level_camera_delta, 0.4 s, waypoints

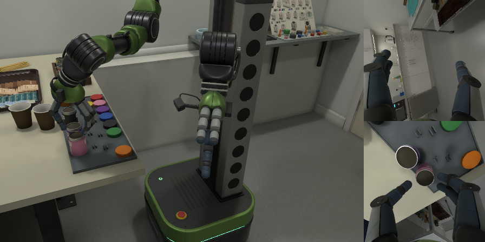R -300 461 760, 1 100 1, 99 -1 -16, 50, tips 0 -34 145, 12 33 146, -12 33 146. L 58 354 486, -14 46 -88, 7 89 45, 126, tips 0 75 145, 12 -74 147, -12 -74 147. Base. Camera 1306, 1 50 87, 100 -3 0

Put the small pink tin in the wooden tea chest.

R500525501500500500501t500500500i500500500m500500500 L500500500 B500500500
